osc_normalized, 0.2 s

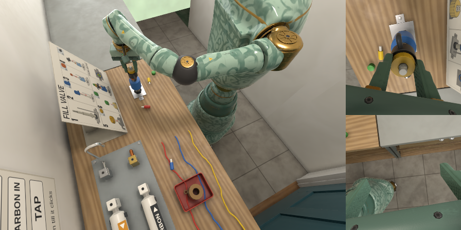R 306 -378 294, 42 10 -90, 30 -95 4, 110. L 562 29 176, 0 0 -100, 98 -19 0, 34. Base. Camera 497 585 725, -11 -46 -88, -97 22 1

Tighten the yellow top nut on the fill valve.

[0.000, 0.000, 0.000, 0.000, 0.000, 0.000, -1.00, 0.005, 0.001, -0.001, 0.002, -0.005, -0.644, 0.55, 0.000, 0.000, 0.000]
